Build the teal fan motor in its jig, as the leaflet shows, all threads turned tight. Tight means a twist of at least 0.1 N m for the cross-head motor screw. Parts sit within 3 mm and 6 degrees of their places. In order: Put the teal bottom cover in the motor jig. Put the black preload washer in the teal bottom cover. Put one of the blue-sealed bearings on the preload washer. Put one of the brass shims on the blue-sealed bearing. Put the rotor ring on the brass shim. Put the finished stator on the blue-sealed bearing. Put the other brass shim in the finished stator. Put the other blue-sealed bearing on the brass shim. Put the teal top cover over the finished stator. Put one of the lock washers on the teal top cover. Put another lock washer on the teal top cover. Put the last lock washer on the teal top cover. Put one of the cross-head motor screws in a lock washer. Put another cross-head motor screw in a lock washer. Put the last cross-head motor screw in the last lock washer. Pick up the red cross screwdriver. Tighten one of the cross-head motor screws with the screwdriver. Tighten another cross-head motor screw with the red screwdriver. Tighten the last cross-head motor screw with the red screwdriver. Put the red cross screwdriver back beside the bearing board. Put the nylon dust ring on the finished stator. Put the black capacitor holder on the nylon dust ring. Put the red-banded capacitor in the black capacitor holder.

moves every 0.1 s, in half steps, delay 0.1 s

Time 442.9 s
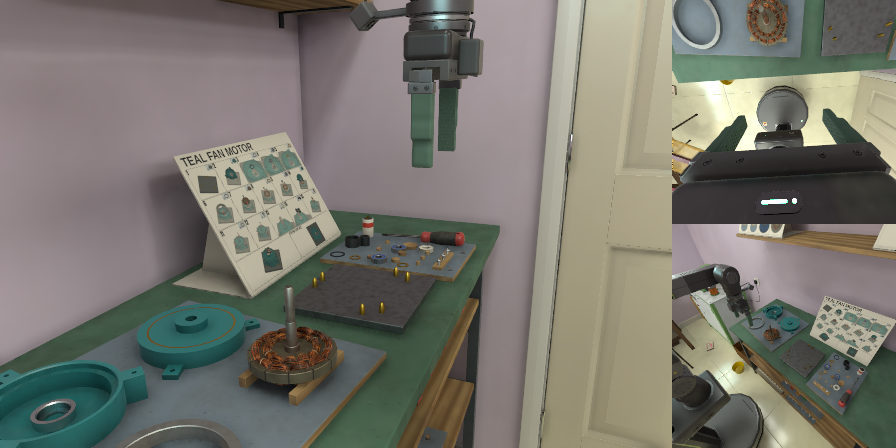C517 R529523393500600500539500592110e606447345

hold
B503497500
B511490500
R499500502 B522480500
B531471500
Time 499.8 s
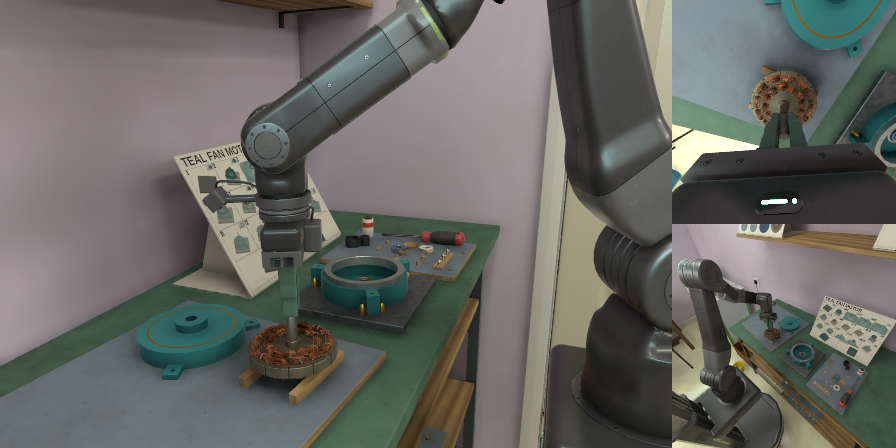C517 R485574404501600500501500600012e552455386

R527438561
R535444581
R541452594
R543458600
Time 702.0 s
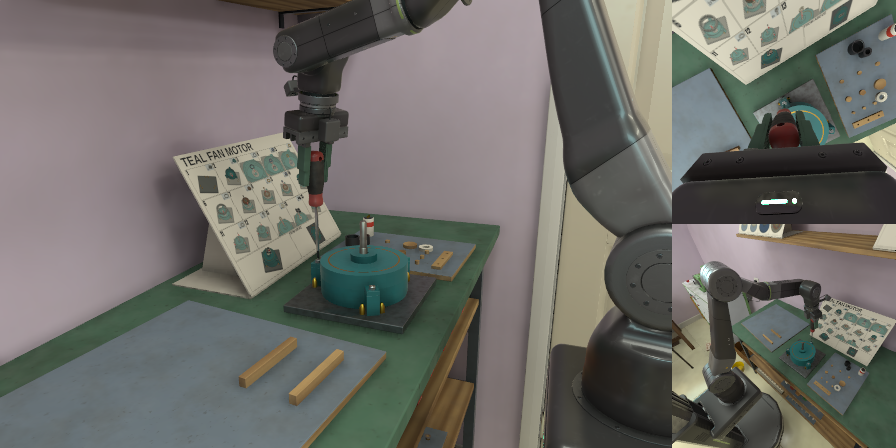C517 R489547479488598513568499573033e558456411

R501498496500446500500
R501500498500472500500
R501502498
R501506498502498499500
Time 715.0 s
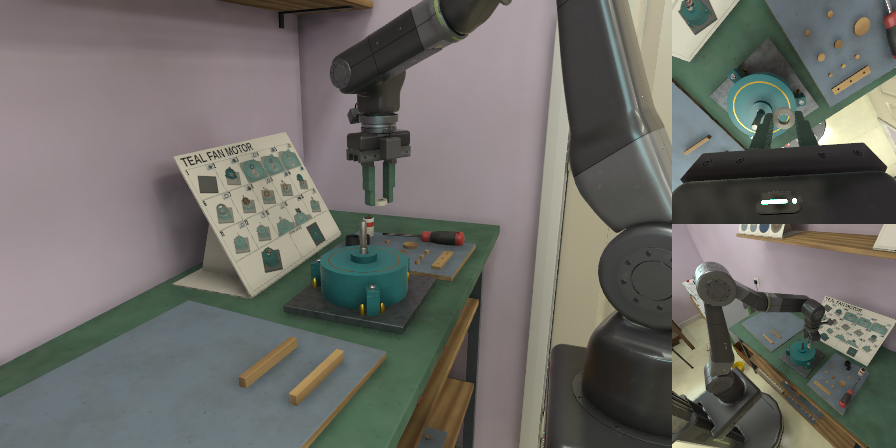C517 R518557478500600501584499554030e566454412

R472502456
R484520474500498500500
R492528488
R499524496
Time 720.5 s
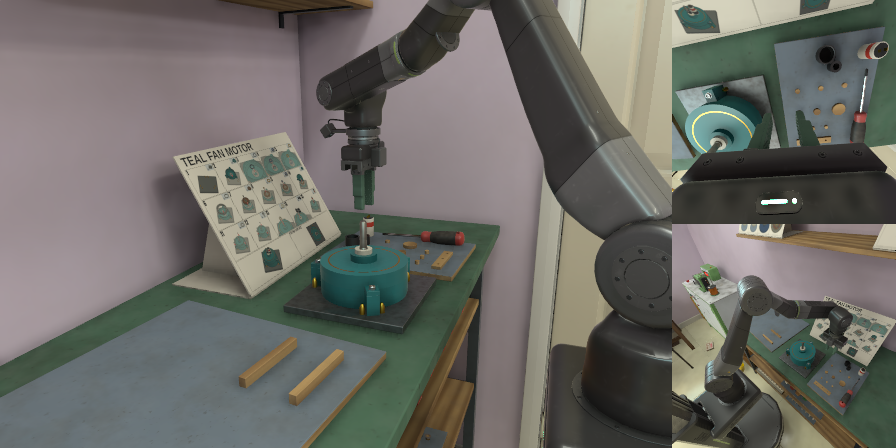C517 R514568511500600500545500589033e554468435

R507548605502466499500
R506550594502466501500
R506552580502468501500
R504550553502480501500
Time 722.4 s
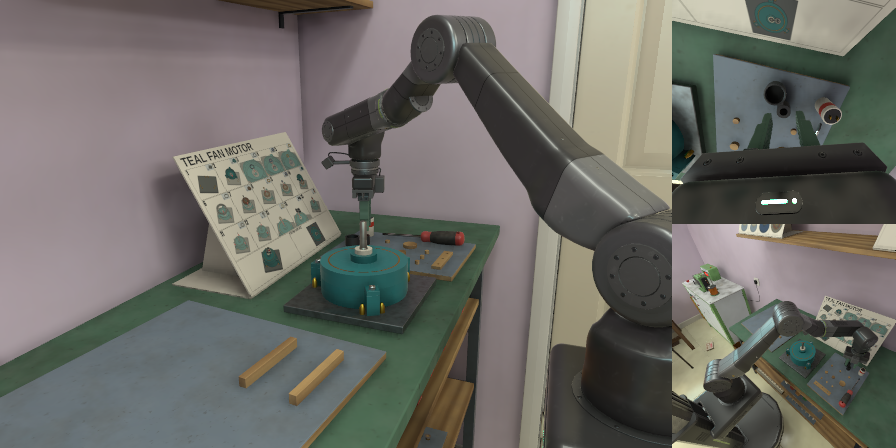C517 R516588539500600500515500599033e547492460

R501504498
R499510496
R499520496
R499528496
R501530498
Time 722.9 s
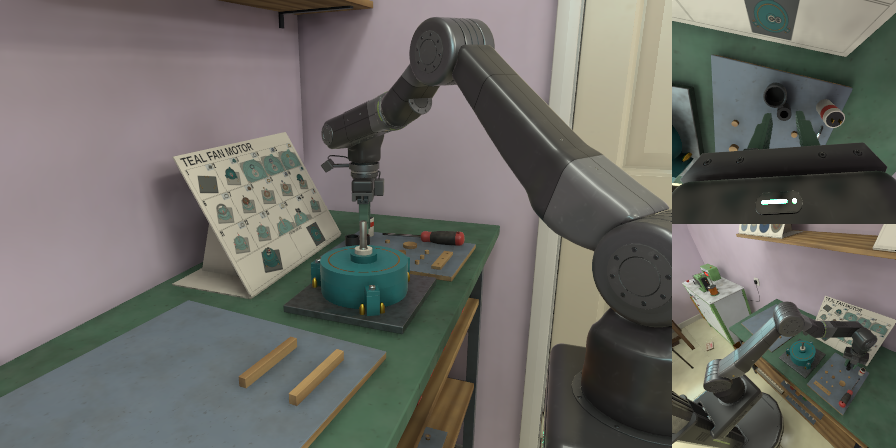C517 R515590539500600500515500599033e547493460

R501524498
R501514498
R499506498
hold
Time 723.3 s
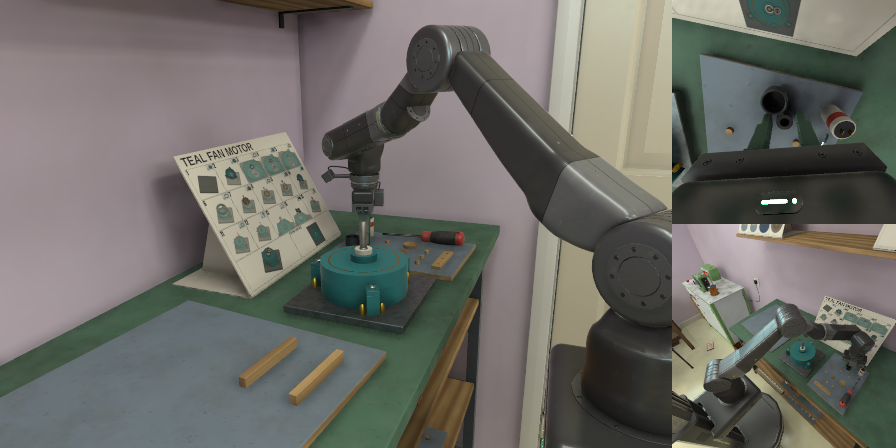C517 R515596539500600500515500599033e546495462

hold
R501496498502500499467
hold
hold
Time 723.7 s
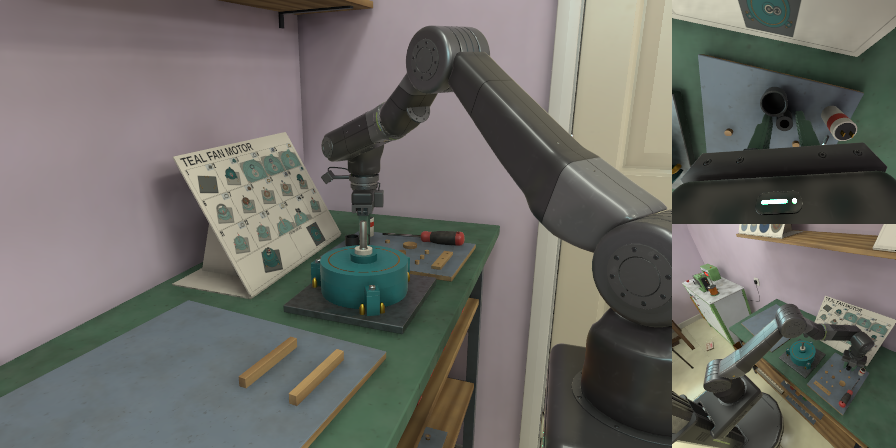C517 R515596539500600500515500599033e546495462

hold
hold
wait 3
R501492498
R501480498
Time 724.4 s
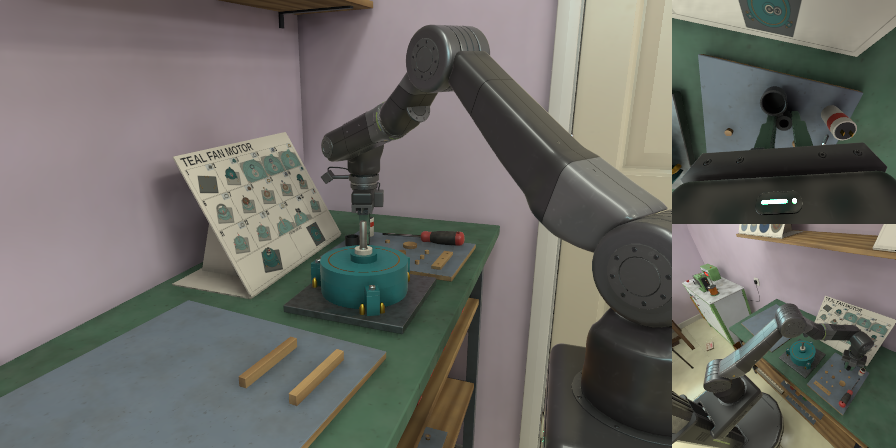C517 R515596539500600500515499599022e546495461

R501458498
R501436496
R500418487500502500500
R498410473500510500500
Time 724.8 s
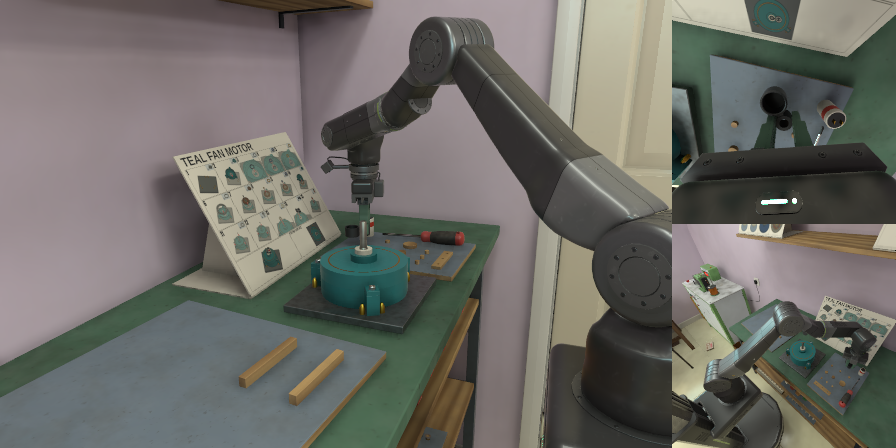C517 R515588538500600501515499599022e547491459

R497420449500542500500
R498438425498572501500
R496450411498586501500
R495458403500588500500
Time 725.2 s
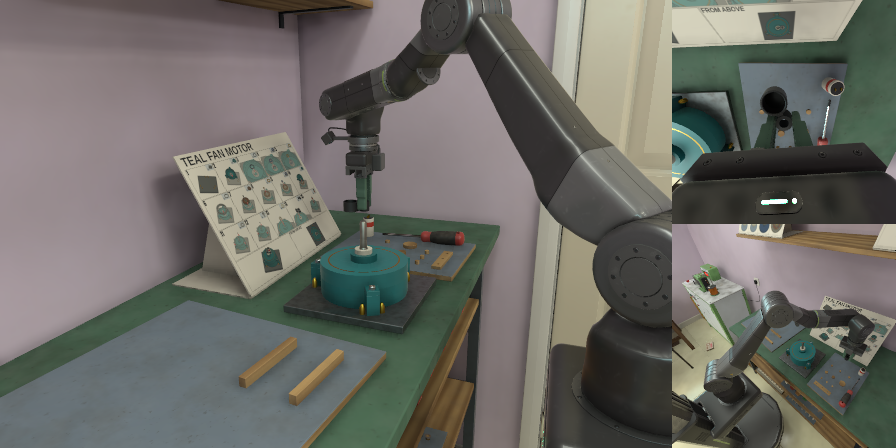C517 R515573531500600501536499593022e550479449

R496460399500588500500
R496460399498590501500
R497460401498590501500
R495462401498588501500
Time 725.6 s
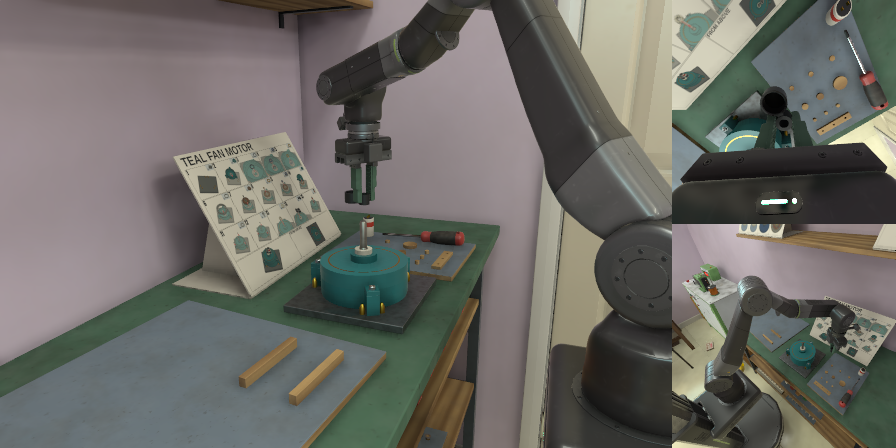C517 R514564510500600501585499552022e555466433

R495464401498588501500
R495468401498588501500
R495474403500588500500
R497482409500584500500
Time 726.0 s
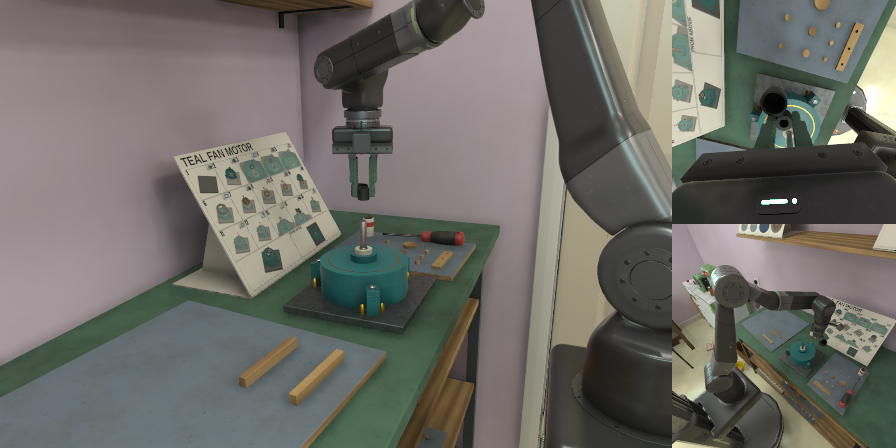C517 R513556487500600500598500480022e561457418

R498494425498572501500
R498506444498558501500
R500518465498534501500
R500524479
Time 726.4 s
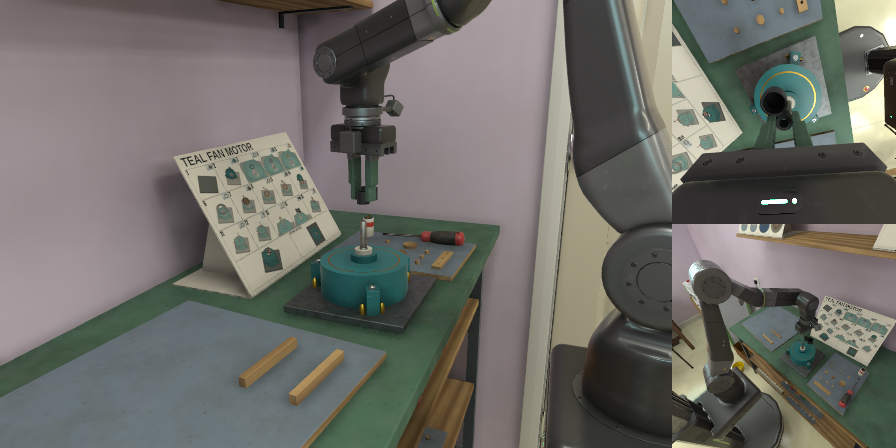C517 R512554472500600500577500436022e566453409

R500522492
R501514496
R502506499
hold
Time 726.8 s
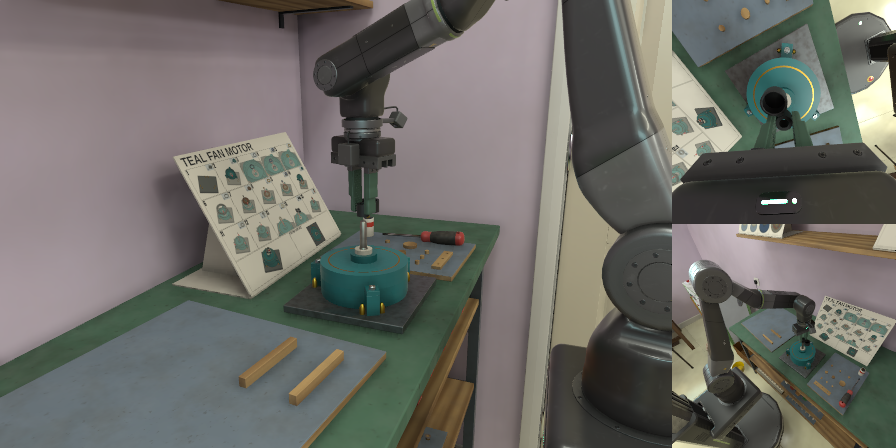C517 R512559468500600499570500429022e565453409

hold
hold
hold
R501508498501498498500
R502514499501496498500
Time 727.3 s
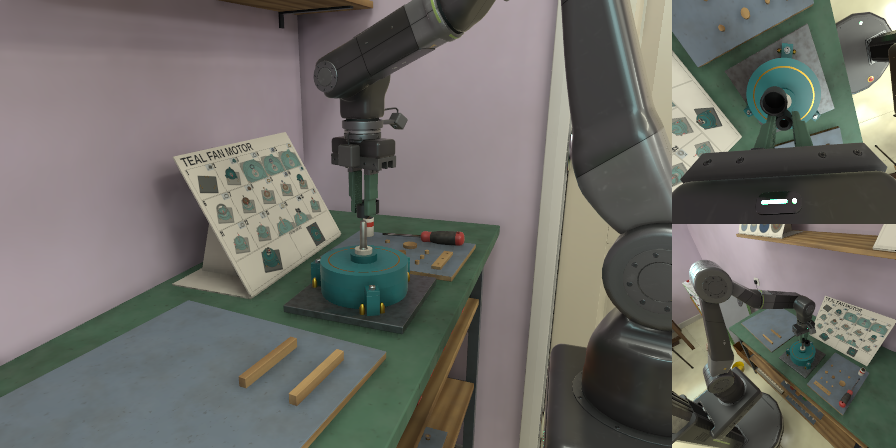C517 R512560468500600500571500429022e565453409

R502516499
R502512499
R501506498
R501502498
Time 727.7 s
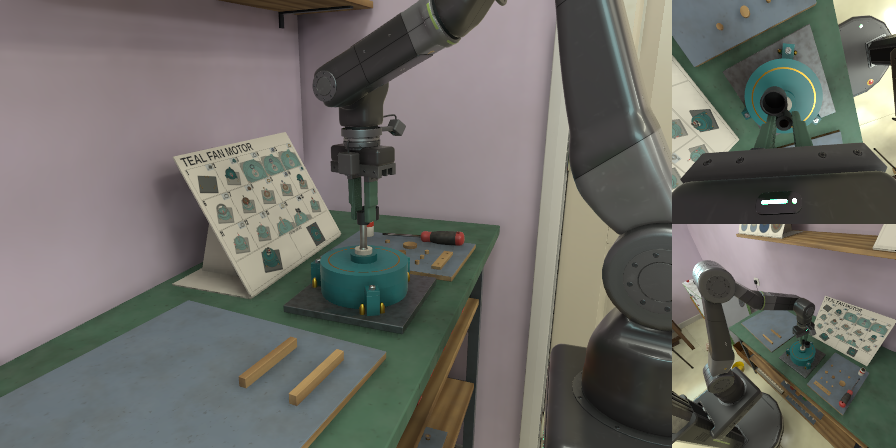C517 R512563468501600500572499430022e563454410

hold
hold
R502506499
R502514499
R501528498
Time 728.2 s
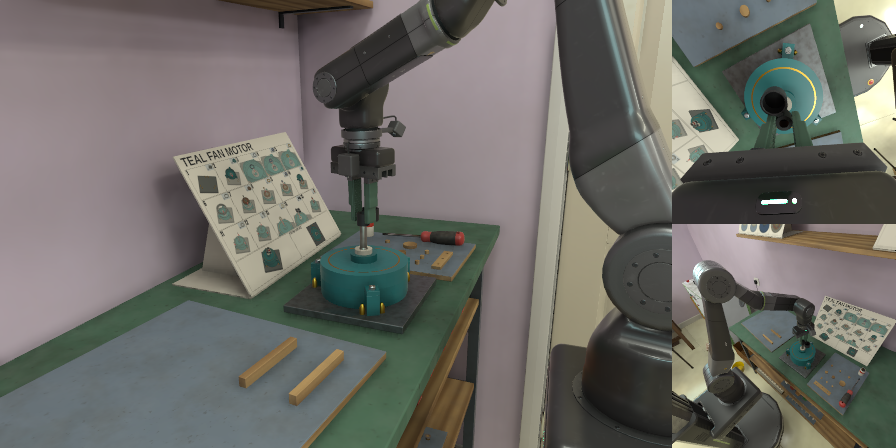C517 R512564468501600500572499430022e563454410

R501538498
R502540499
R502532499
R502520499
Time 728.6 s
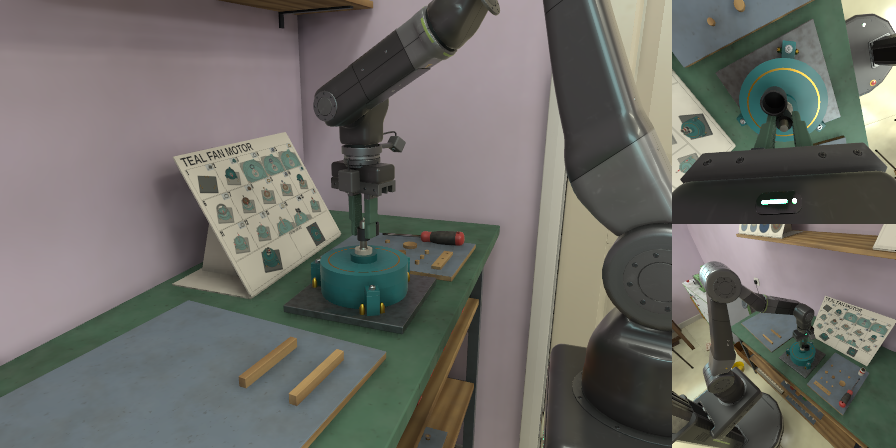C517 R512571468501600500572499430022e559456412

R501510498
hold
hold
R502502499500500500510
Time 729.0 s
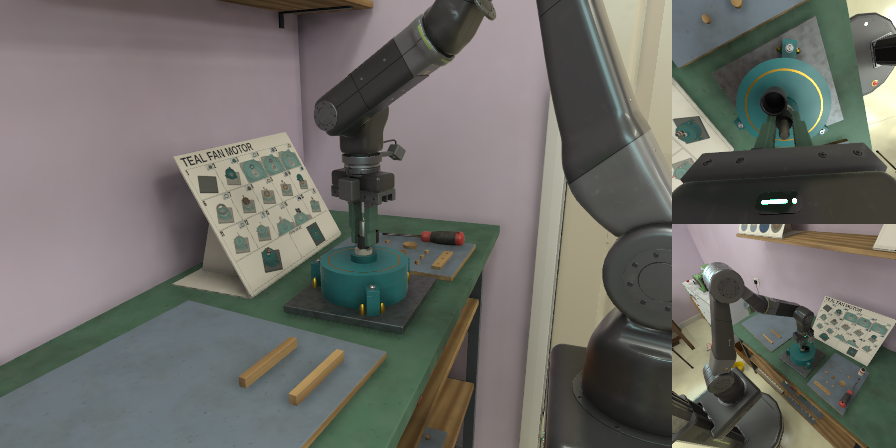C517 R512574468501600500572500430022e558457413

R502502499500500500508
hold
hold
hold
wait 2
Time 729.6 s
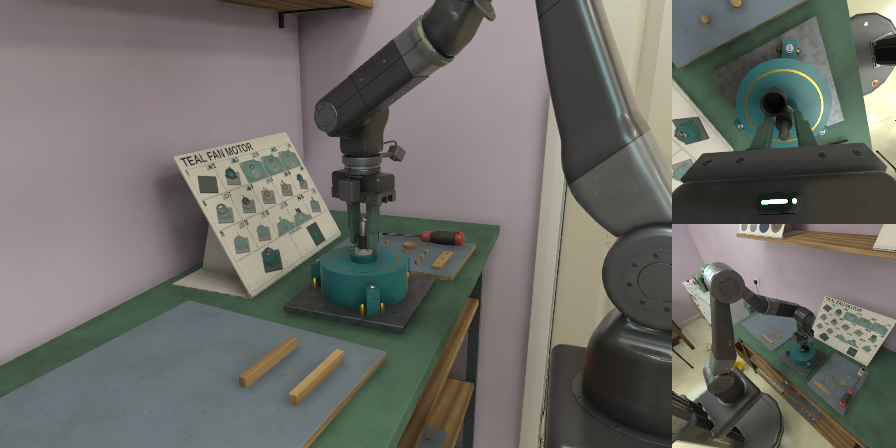C517 R512574468501600500572499430030e558457414

hold
R501490498
R501478498
R502454499
R501434504500500500508
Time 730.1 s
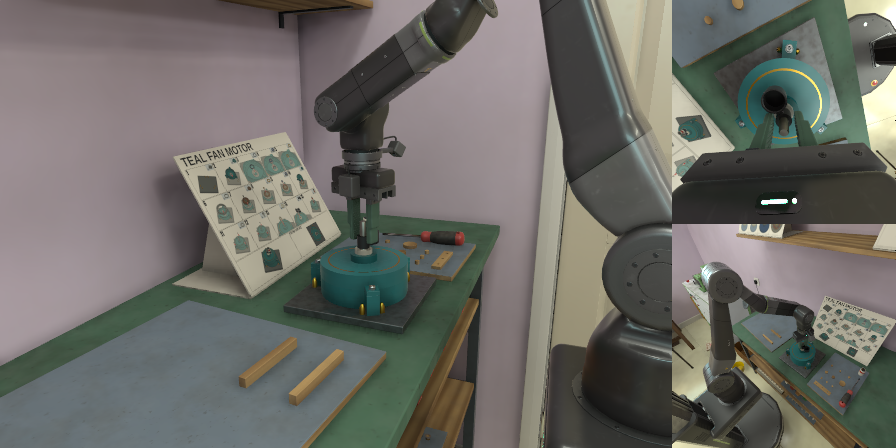C517 R512572468501600500572500430030e559456413

R503426524
R505436551
R507466584
R510496608
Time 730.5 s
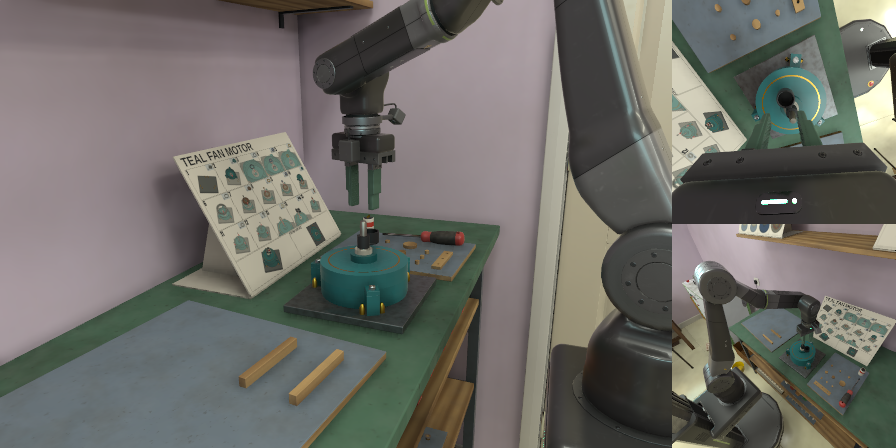C517 R512557476500600500572500430038e563454411

R512516620500502500500
R512522620
R512524620
R511526618
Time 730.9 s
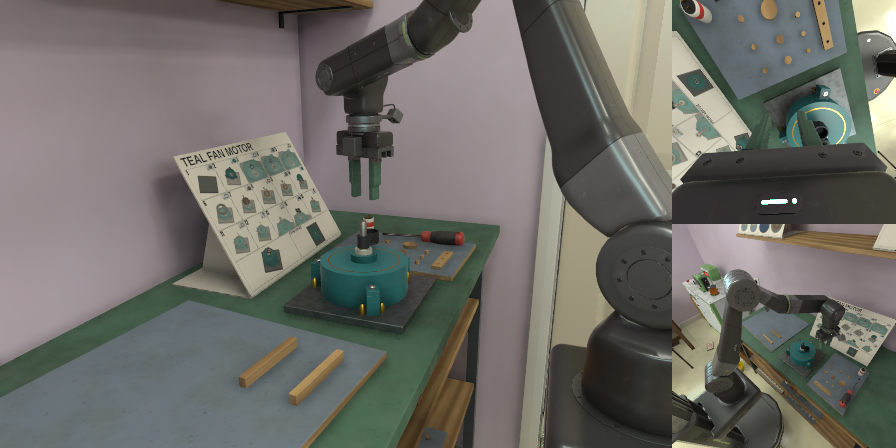C517 R514560499501600499571499430038e557462427

R511528618502502501500
R511528618
R509528619
R509528617
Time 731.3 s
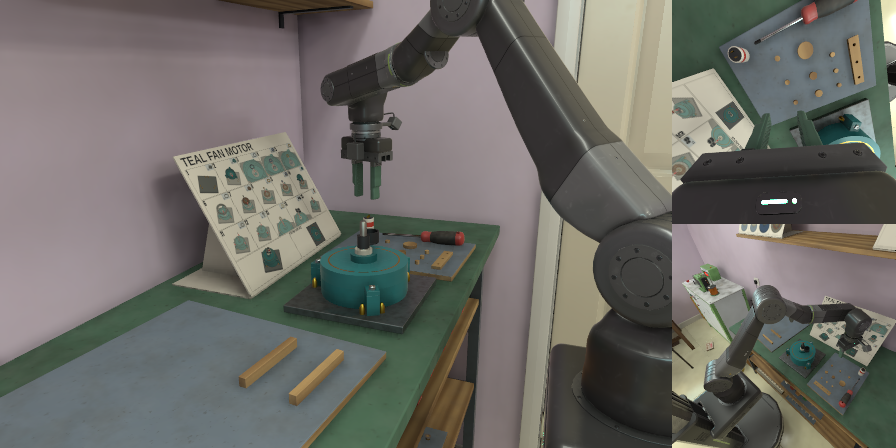C517 R516566525500600500571500429038e552475446

R509530610502502499500
R510534600
R507540571
R505540542
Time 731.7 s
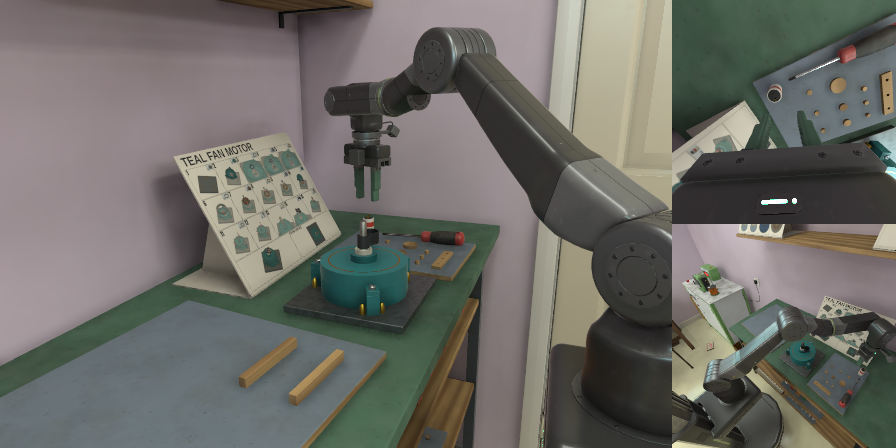C517 R518574551501600500570499428038e549496464

R503528518
R501514504
R501504498
hold
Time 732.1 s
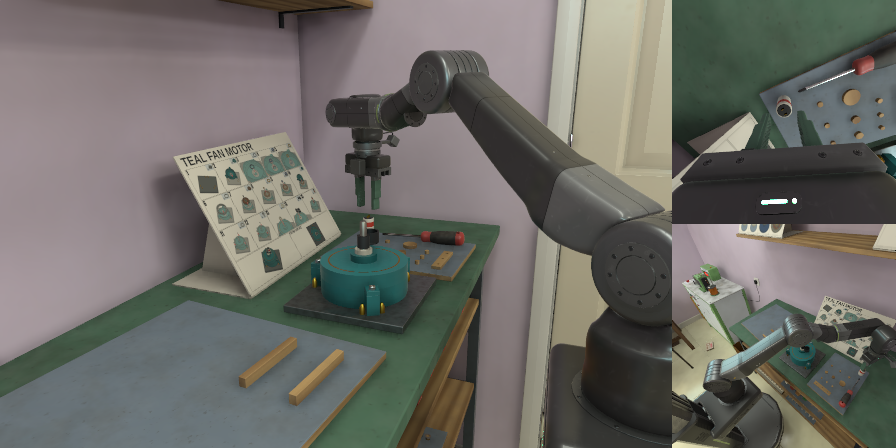C517 R518580556500600500570500429038e548504469

hold
hold
R499504496
R499514496
R501530496
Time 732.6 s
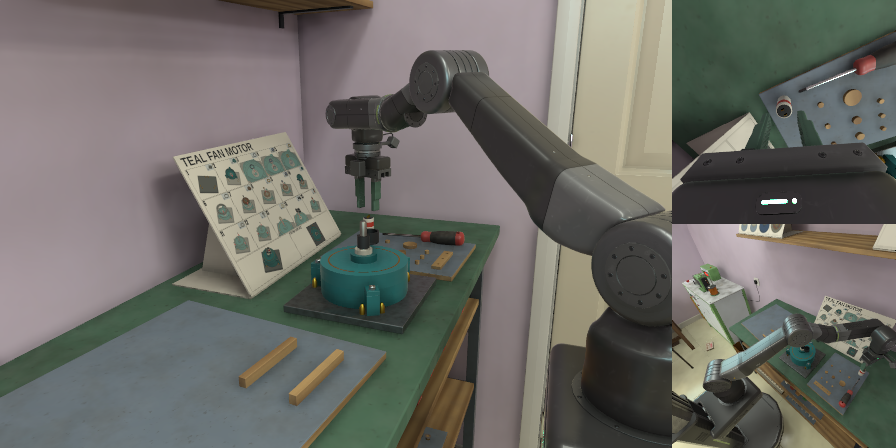C517 R518581555500600500570500429038e548504469

R501540498
R501542498
R501534498501500502500
R501520498
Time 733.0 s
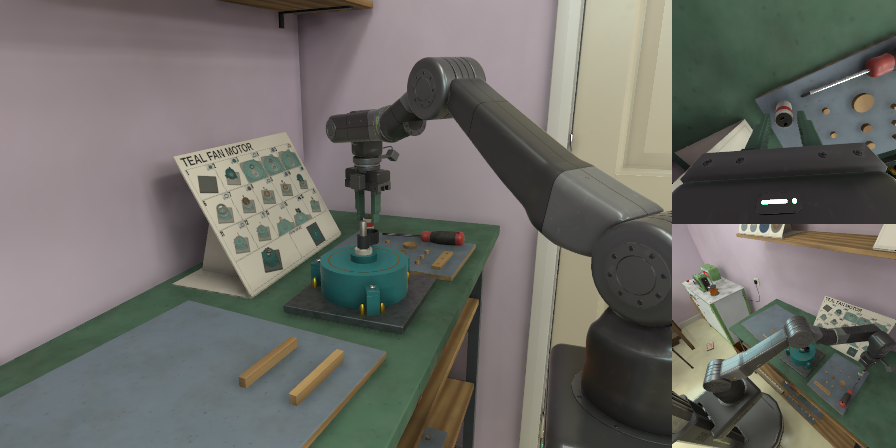C517 R518589555500600500570500429038e547506470

R501508498
R499502498
hold
hold
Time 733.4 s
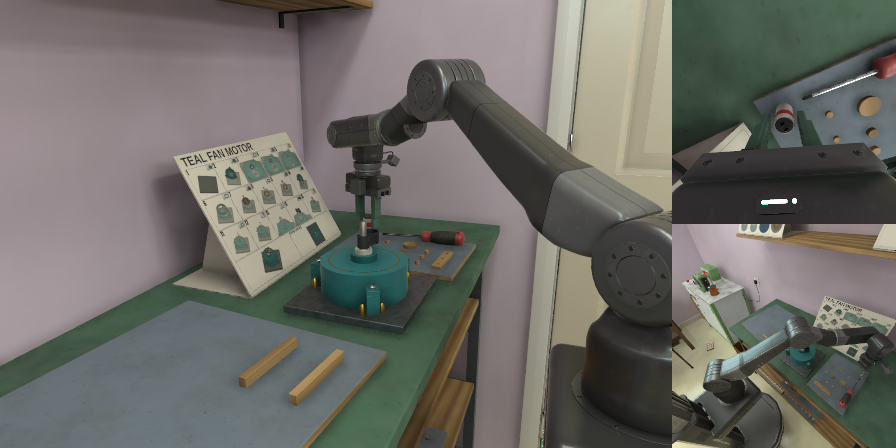C517 R518592555500600501570501429038e547507471

R501498498500500500462
hold
hold
hold
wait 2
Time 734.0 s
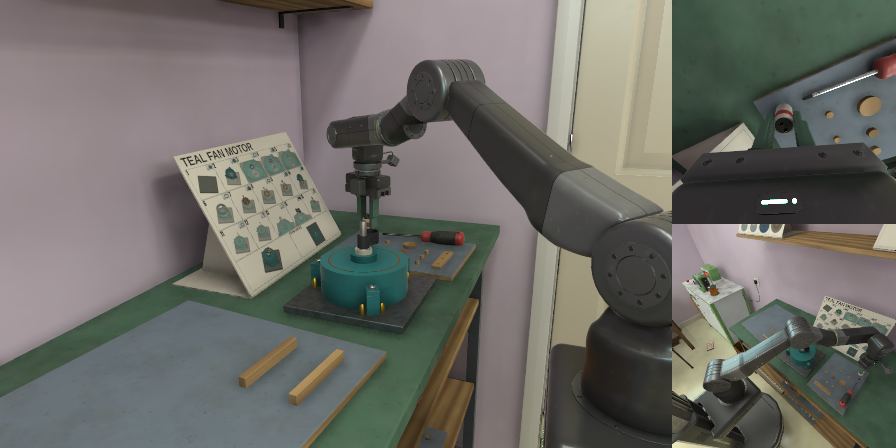C517 R518592555500600500570501429026e547507471

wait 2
R501490496
R500480494
R502462485
R502448472
R499442444
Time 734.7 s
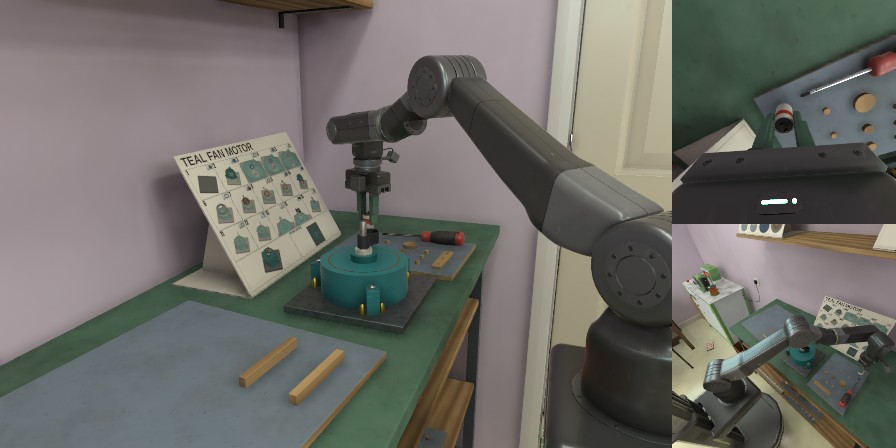C517 R518588554500600500570500429026e548504469

R496444418500502500500
R496448399
R496454390
R497456388
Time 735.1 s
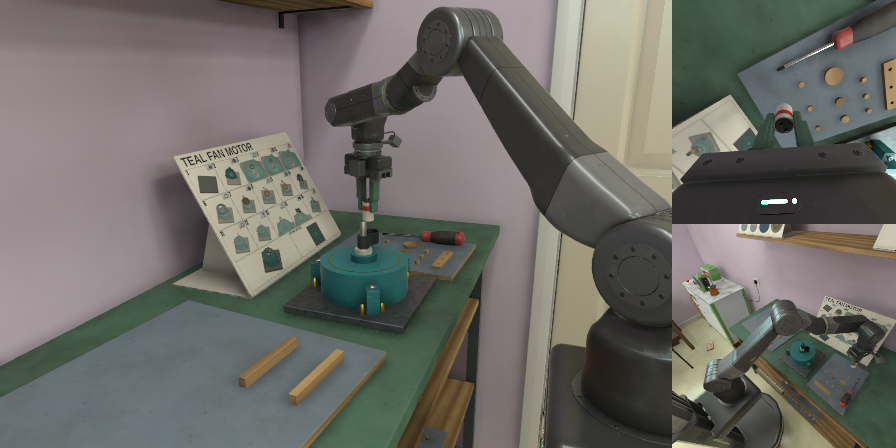C517 R517578542499600501569501428026e550486457

R497456388500502500500
R495456389
R494456387498502499500
R496456386498502499500
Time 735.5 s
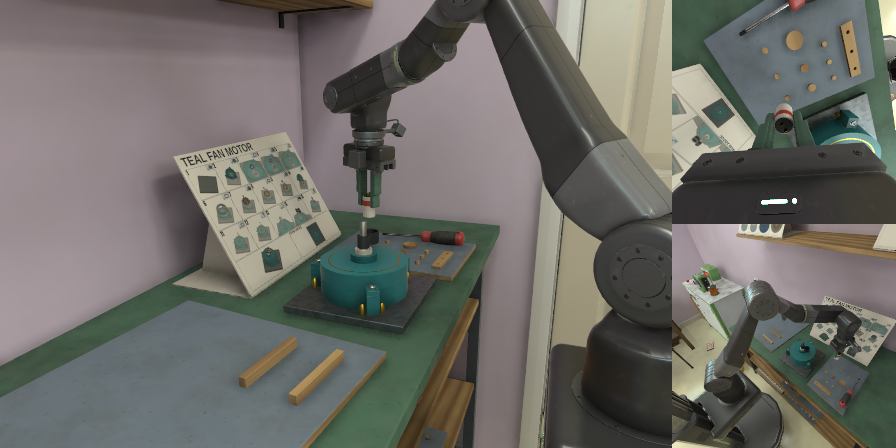C517 R517569518499600502569502427026e554469439

R497458388
R496460392500502500500
R496466397
R496478413498502501500
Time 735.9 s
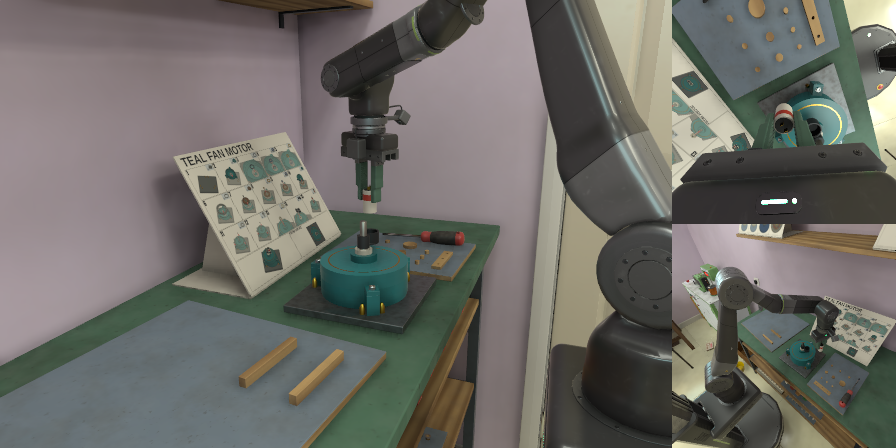C517 R516559491500600501568501426026e561458421

R498492432
R499510456
R499522475
R499522490
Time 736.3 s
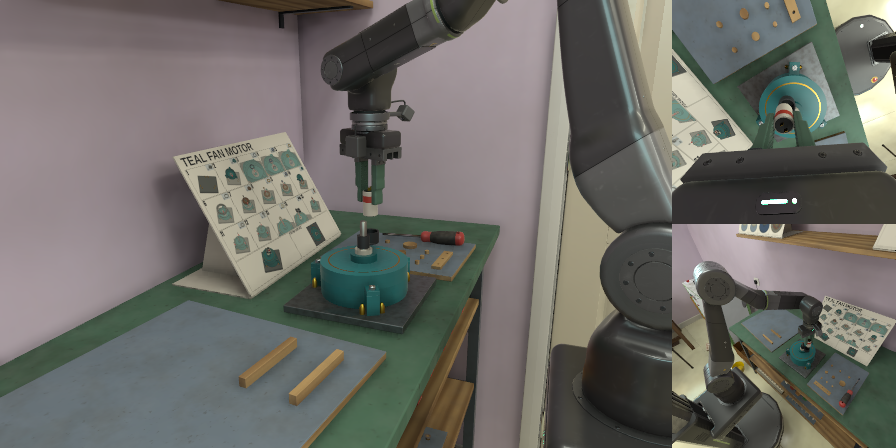C517 R515557476500600501567501426026e565454412

R501514496
hold
R502500499
hold
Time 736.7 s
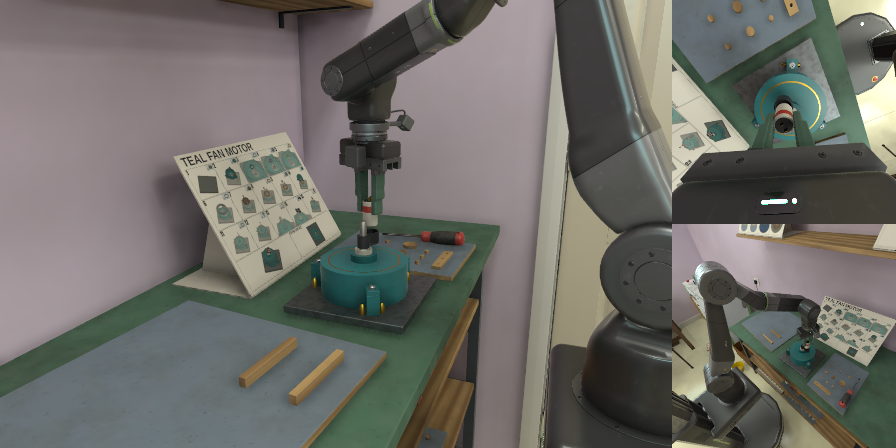C517 R515561475500600500567501426026e564454412

hold
hold
R501508498500502500500
R501516498
R499518498
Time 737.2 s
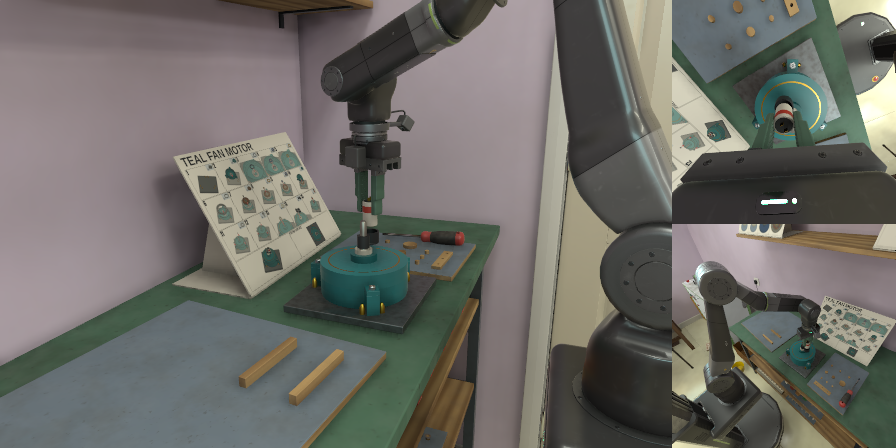C517 R515562475500600500567501425026e564455413

R499516498
R501516498
R501516498
R501516498
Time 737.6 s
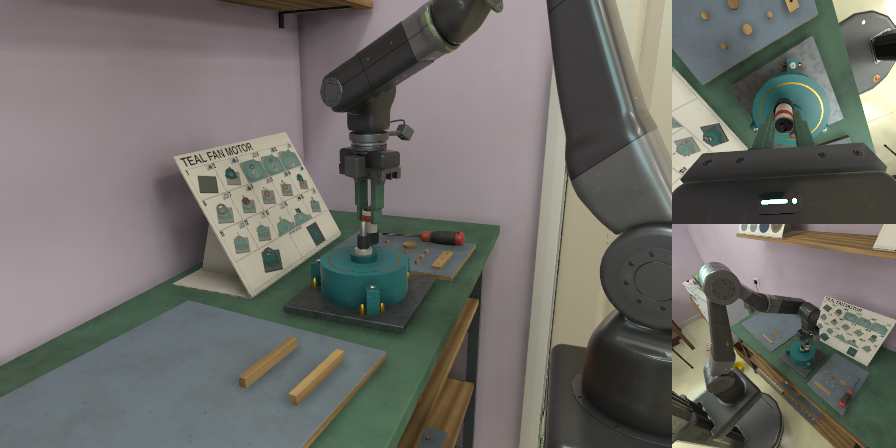C517 R515565475500600500566500425026e562456414

R501516498
R501510498
hold
hold
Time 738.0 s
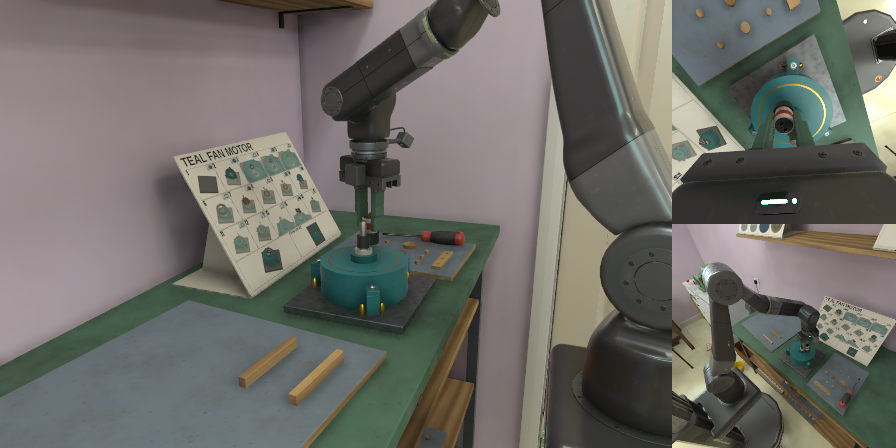C517 R515569475500600500566501425026e561456415

R501502498500500500510
R501502498500500500507
hold
hold
hold
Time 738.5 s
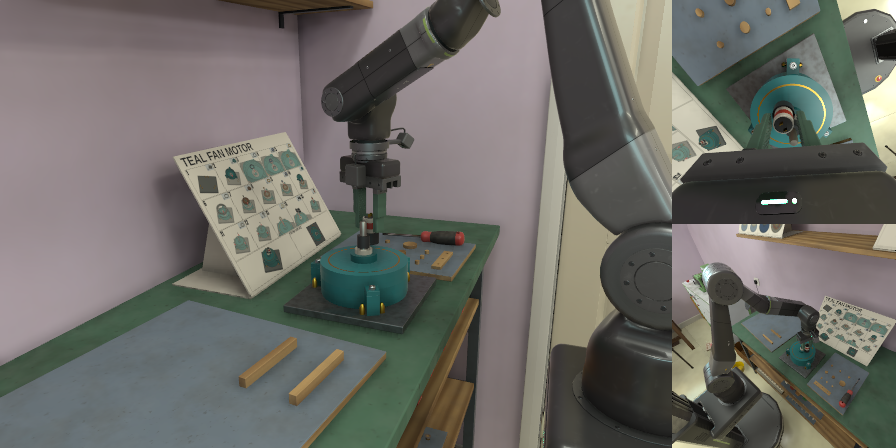C517 R515569475500600500566501425036e561456415

hold
hold
hold
R500492500
R501482498
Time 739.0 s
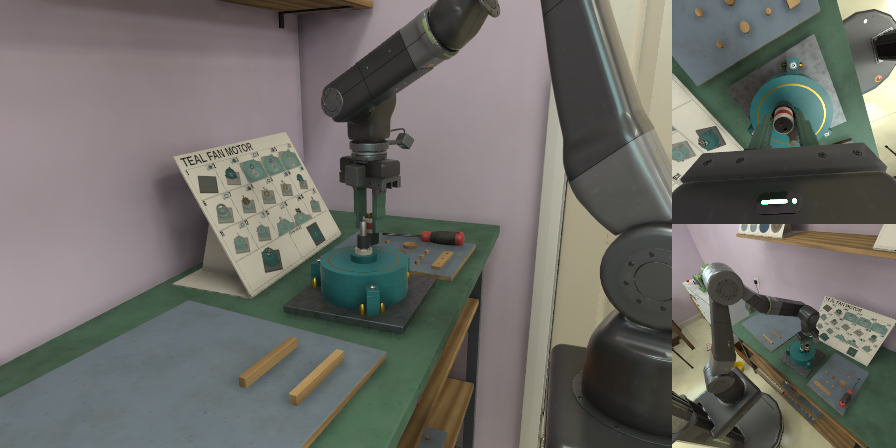C517 R515569475500600500566500425033e561456415

R501462498
R503444497500500500537
R511430488
R521424479
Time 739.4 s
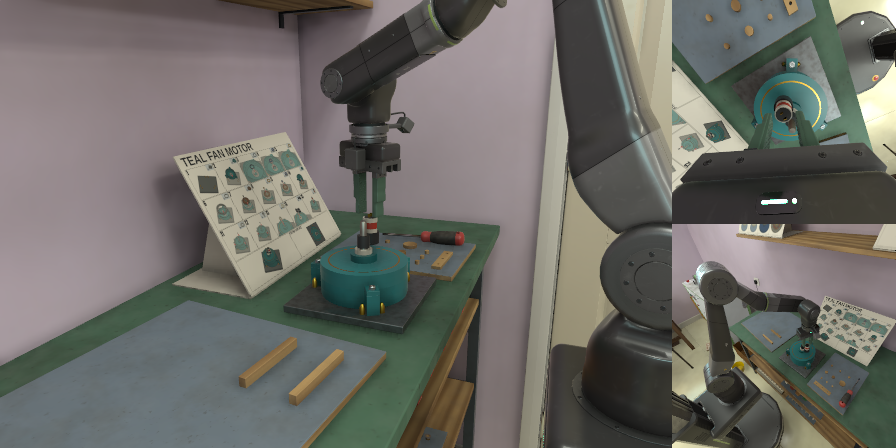C517 R515560475500600500566500425033e564455412

R536432462
R551444447
R558458438
R558468438
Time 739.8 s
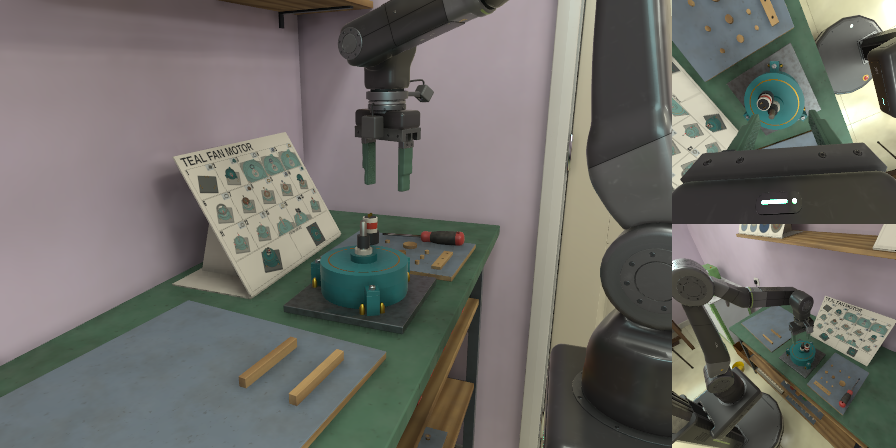C517 R524547466499600501566501425070e575450402

R549478449500500500500
R538484461
R524490476
R513494488
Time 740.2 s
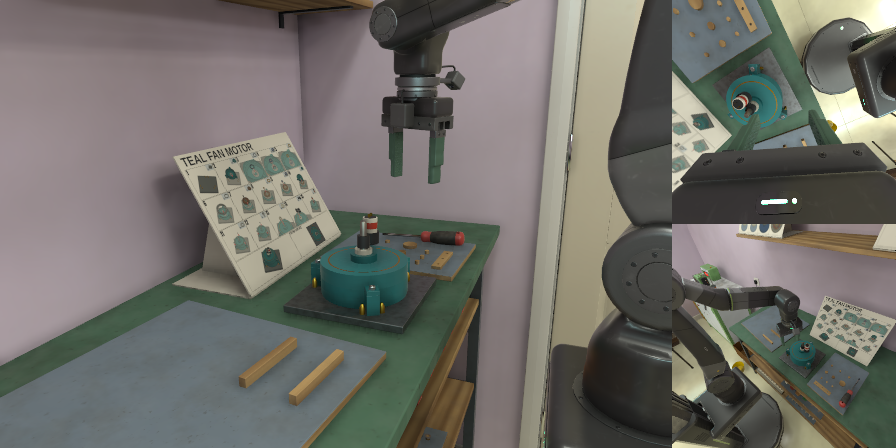C517 R533542457499600501566501425070e588447392

hold
hold
hold
hold
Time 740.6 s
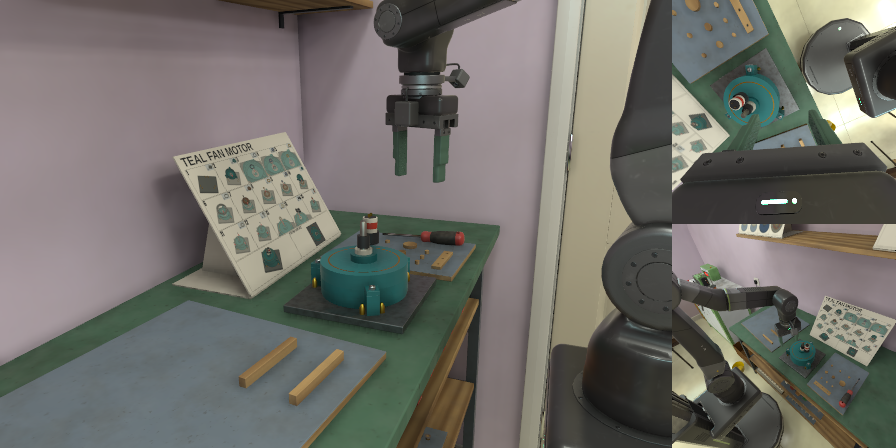C517 R534542455499600501566501425070e590447390

hold
R498500501
hold
R500500500
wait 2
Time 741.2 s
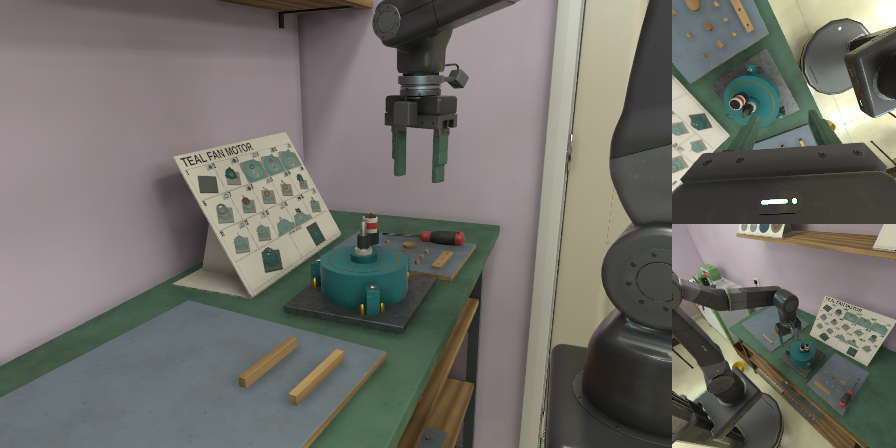C517 R534542455499600501566501425070e589447390

hold
hold
hold
hold
